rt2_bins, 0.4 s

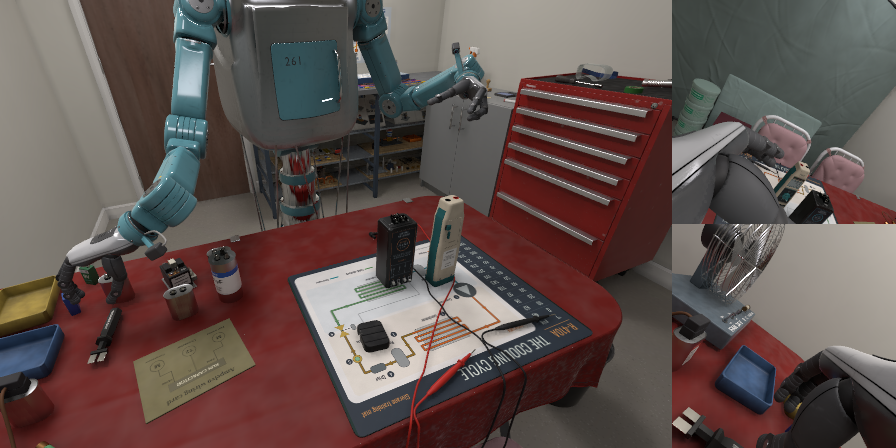R 396 -602 89, -3 -31 -95, -33 -89 31, 36, tips 15 21 124, 21 73 125, 4 72 125. L 447 211 312, 3 -95 -31, -100 -5 7, 96, tips 15 12 123, 21 -106 124, 4 -106 125. Base. Camera 1019 -480 494, -73 45 -51, 54 84 -3

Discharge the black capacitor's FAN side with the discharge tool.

0 124 128 86 128 130 133 160 128 128 128 128 128 128 128 128 128 128 128 128 128 128 128 0 128 128 128 128 128 128 128 128 128 128 128 128
